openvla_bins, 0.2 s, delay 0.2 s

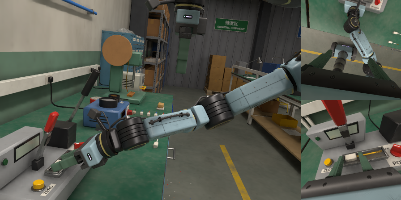R -233 164 647, -91 38 17, 10 -19 98, 46. L 73 -81 587, -10 97 21, 11 -20 97, 110. Camera 408, 10 -97 -21

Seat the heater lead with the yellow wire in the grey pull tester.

137 124 126 128 128 128 106 128 128 128 128 128 128 255
